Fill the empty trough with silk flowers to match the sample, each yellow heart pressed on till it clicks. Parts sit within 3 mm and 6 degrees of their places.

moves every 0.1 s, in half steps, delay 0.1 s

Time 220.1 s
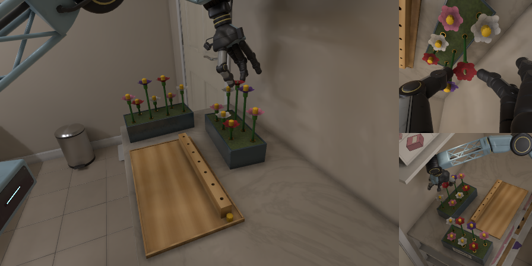C530 R534557439525594477569499573046t500463676i530601673m500533679r470600674e458482355

Rt500501500
hold
Rt500499500m500500499
Rt500495500m500504499
Rt500493500i500512493m500507499r500512493
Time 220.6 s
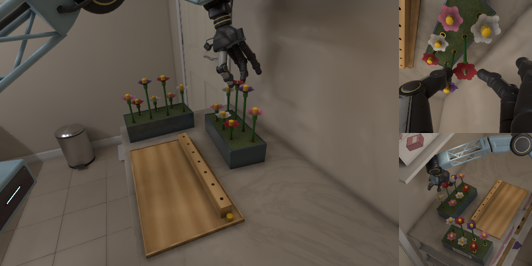C530 R534557439525594477569499573049t500462676i530601673m500534678r470600674e458482355

Ri500516490r500516490
Rt500498500i500516489m500503500r500516489
Rt500501500i500512491r500513490
R500496500t500501500i500509493r500509492
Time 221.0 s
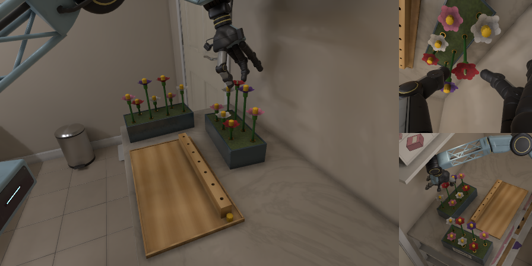C530 R534557439525594477569499573059t500458676i530619662m500540678r470618662e458482355

R500484500t500500499r500506495
R498472501t500499500
R492468506499500498500i500501499
R485474515497498495500r500501499
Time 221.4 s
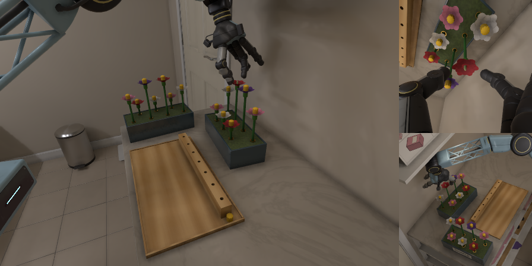C530 R533552439526594477568499573059t500458676i530624657m500540678r470624657e456481356

R469492529493496494500
R452508536492496491500
R442516527494498492500e479490515
R441512504
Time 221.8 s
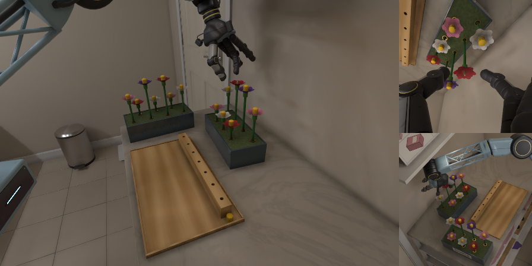C530 R524553446532591474567499575059t500457676i530625657m500540678r470625657e452479360

R450498465501500502500
R456486442507502506500
R474486453e486450452
R491494481503502505500e481476493
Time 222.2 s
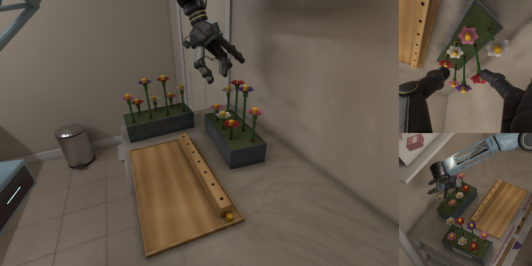C530 R515551437530592476567497574059t500457676i530625657m500540678r470625657e448468350

Re479490515
R502498501e477490516
Re477490516
Re477490516
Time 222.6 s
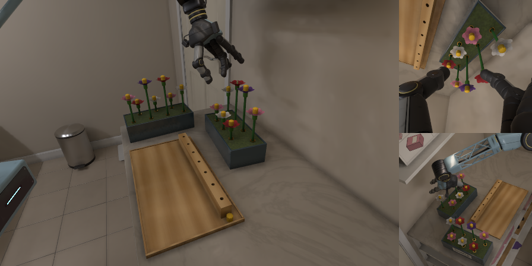C530 R515551437529593476568498574059t500457676i530625657m500540678r470625657e443465353

R496498491t500502500m500498500e478484504
R485488452505504505500t500506500m500495500e478456460
R475482412510506509500t500509500m500492500e474430422
R471488390513508512500t500511500m500490500e466424407
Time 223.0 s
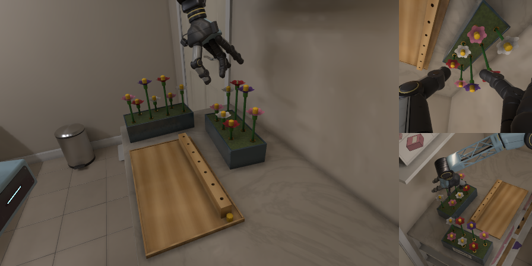C530 R512550428525594478569498572050t500462676i530625657m500535678r470625657e438457346

R471500392513508514500t500512500m500489500
R474512395513508514500t500511497i500497502m500485496r500497503
R481522393513510514500t500501500i500499500m500500501r500500501
R489532393515510515500t500501500i500501499m500501501
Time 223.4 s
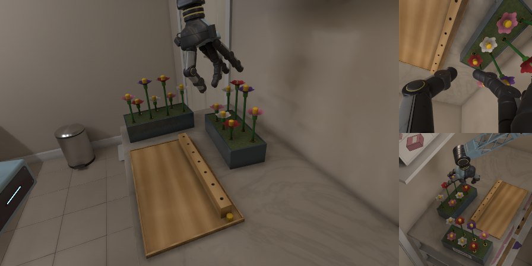C530 R506552405516598486574498568026t500473675i530622658m500522676r470624658e431444327

R499542396517510515500t500506499i500501500m500492498r500499501
R506550398517510515500t500519493i500496503m500471488r500496504
R511554401516510515500t500501500i500500501m500499500r500501499
R514556406516510515500t500495502m500511504
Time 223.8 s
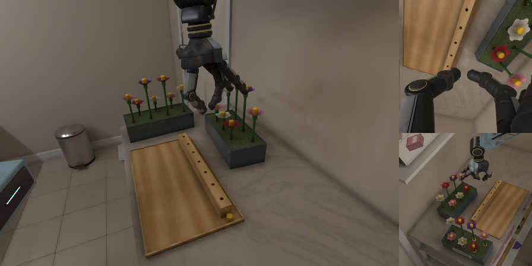C530 R507563383505600498579497562002t500482672i530621659m500508672r470622659e430440313

R516558407518510516500t500491504i500503497
R516562409519510514500
R517564409518510511500m500503501e536516433
R517566409518510511500
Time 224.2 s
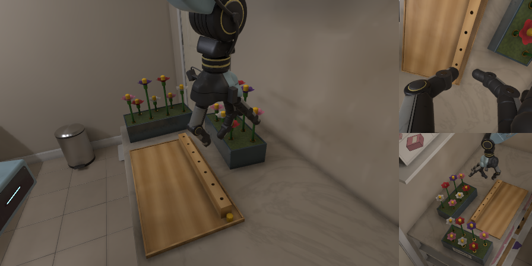C530 R510576364495599511583497556026t500474676i530624657m500524678r470625657e436442299

R517566409518510511500
R518568414520510512500
R521570421520510512500
R520568431516508511500
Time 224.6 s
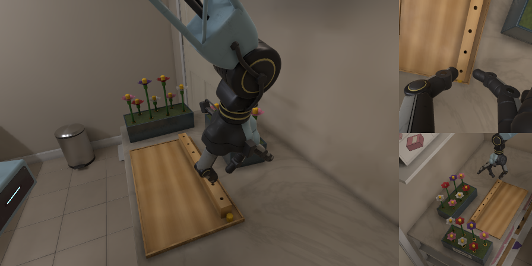C530 R513591345488596526587497549027t500474676i530624657m500524678r470625657e446449283

R517560449514508508500
R511546468511506505500
R508532479506504502500
R504514493502502501500
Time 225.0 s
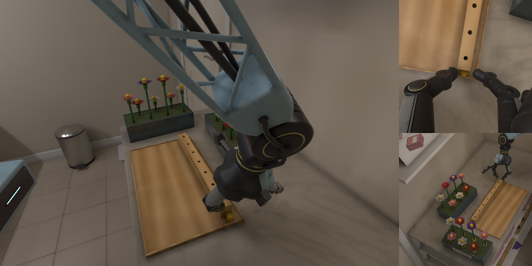C530 R516602337485593534589498545027t500474676i530624657m500524678r470625657e454457273

hold
hold
R500500500
R501502498500502500500
R501512496500506500500
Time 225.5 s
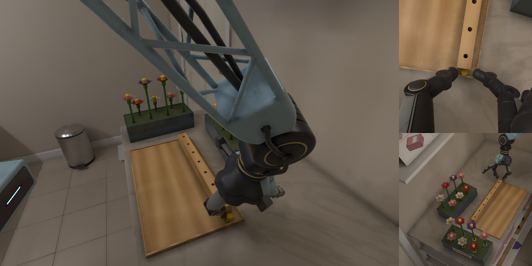C530 R516602337485593535590498544027t500474676i530624657m500524678r470625657e454457273

R502522494500510500500
R501530496500508500500
R501532498
R500528500
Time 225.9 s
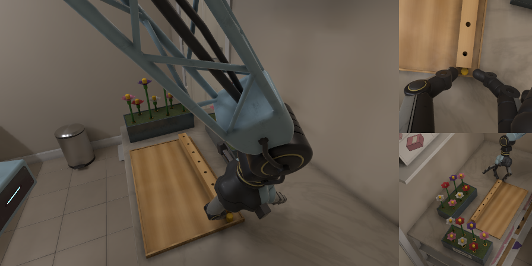C530 R517607336487593535592498540027t500474676i530624657m500524678r470625657e457460273

R500520500t500502500m500498500
R498512499t500505500m500495500
R500506500t500505500m500491500
Rt500505500m500495500
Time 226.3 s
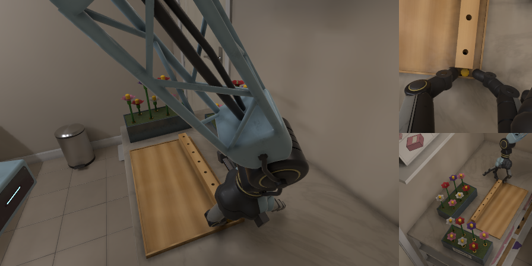C530 R517611336487593535592498540021t500477676i530624657m500521678r470625657e458461273

Rt500506500m500495500
Rt500505500m500497500
Rt500503499i500500501m500495499r500499501
R500496500t500505497i500498502m500490496r500496504
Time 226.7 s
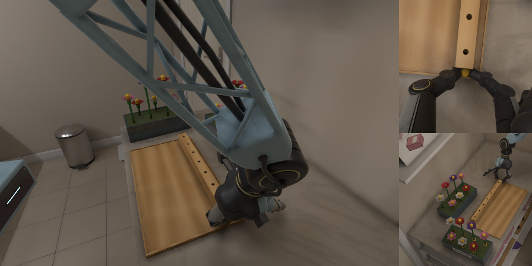C530 R517611336487593535592498540013t500481676i530624656m500517678r470625657e458461273

R500484500t500508496i500493506m500486494r500493506
R501472498t500506497i500493506m500489495r500491508
R506466493500502500500t500503499i500492506m500495498r500491507
R513464489500504500500i500492506
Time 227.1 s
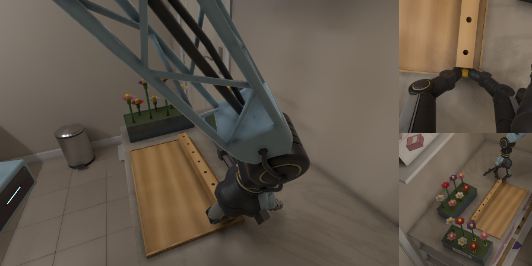C530 R517607336487593535592498540010t500481675i530619662m500515677r470616665e455458273

R523464494500510500500i500492506r500497502
R527462508500514500500i500492505
R520456533502516501500i500492505r500499501
R506450558502518501500i500494504m500494498r500497502
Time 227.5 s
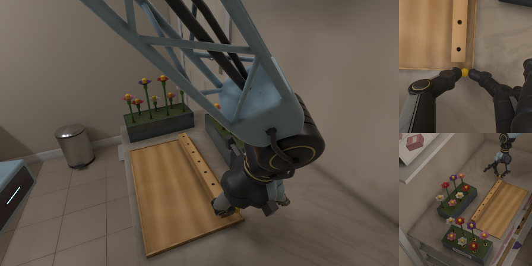C530 R522599336490593536595498532011t500481676i530608669m500515677r470611668e452455275

R497446578500518500500i500494503r500498501
R496444588500520500500t500505498i500495503m500493497
R497442593502522501500t500506498i500495503m500491497r500497502
R499440591502522501500t500507497i500494503m500490496r500494504
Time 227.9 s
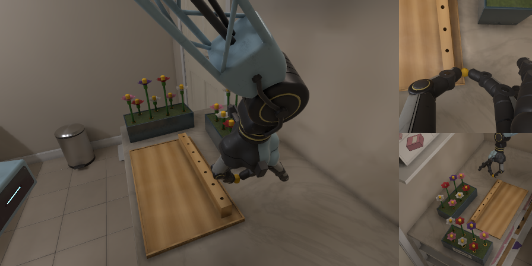C530 R522587353495593538598498517011t500481675i530601673m500515677r470609669e446449286

R501442590502524499500t500508497i500496502m500488495
R501442590502524499500t500509497i500497501m500487495r500497502
R501442590502524501500i500498501
R503444592502524501500i500498501
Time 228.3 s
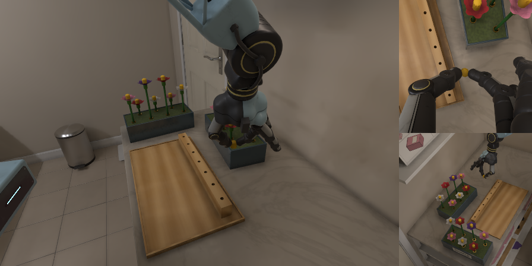C530 R522574373502592539600498500010t500481675i530596676m500515677r470604673e439444297

R503444592502524499500
R500444594502522499500
R498444593502522499500
R501446592501522498500
